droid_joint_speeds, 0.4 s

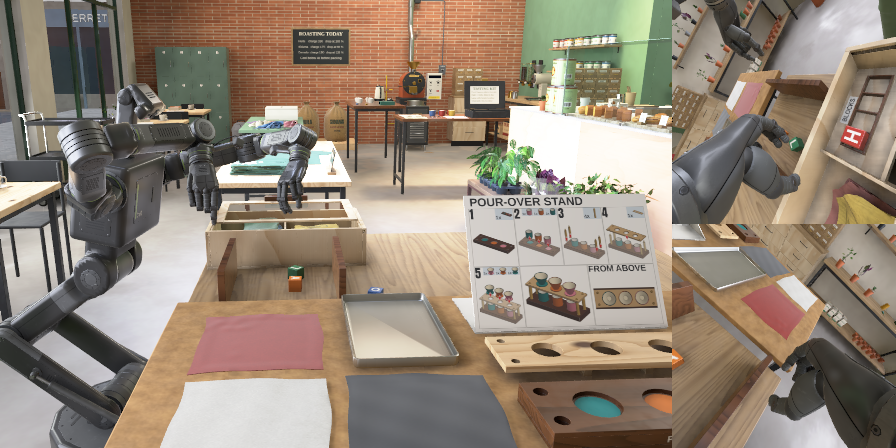R joints 154 51 -120 119 -85 107 -55, 428 -300 1024, 3 5 -100, 35 -94 -3, 26, tips 16 18 124, 15 75 125, 6 44 74, -10 40 66, -22 39 60. L joints 113 15 -88 60 127 -77 -68, 580 -13 986, 17 -4 -98, 34 94 2, 50, tips 15 -14 124, 23 -79 125, 6 -79 125, -10 -40 66, -21 -39 60. Torso joints 176. Base. Camera 899 -1699 1391, -11 96 -26, 99 11 0

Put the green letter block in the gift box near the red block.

[0.14, 0.39, -0.01, 0.15, -0.25, -0.06, -0.73, 0.73, 0.000, 0.000, 0.000, 0.000, 0.000, 0.000, 0.000, 0.000, 0.000, 0.000, 0.000, 0.000, 0.000, 0.000, 0.000, -0.02, -0.40, -0.06, -0.42, 0.03, 0.03, -0.20, 0.48, 0.000, 0.000, 0.000, 0.000, 0.000, 0.000, 0.000, 0.000, 0.000, 0.000, 0.000, 0.000, 0.000, 0.000, 0.000, 0.001, 0.000, 0.000, 0.000]
